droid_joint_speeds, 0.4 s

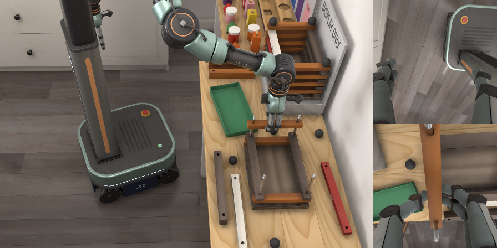R joints 4 53 57 55 -74 83, 367 -658 940, -1 -2 -100, -34 -94 2, 18, tips 0 -19 144, 12 16 146, -12 16 146. L joints -41 8 68 13 -27 84, -1 300 678, 0 0 -100, 0 -100 0, 126, tips 0 75 145, 12 -74 147, -12 -74 147. Torso joints 916. Base. Camera -236 -1411 2044, 24 59 -77, 93 -37 1

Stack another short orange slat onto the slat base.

[0.29, -0.24, -0.52, -0.24, 0.20, -0.27, 0.98, 0.000, 0.000, 0.000, 0.000, 0.000, 0.000, 0.000, 0.000, 0.000, 0.00, 0.00, 0.00, 0.00, 0.00, 0.00, 0.00, 0.000, 0.000, 0.000, 0.000, 0.000, 0.000, 0.000, 0.000, 0.000, 0.000, 0.000, 0.000, 0.000]
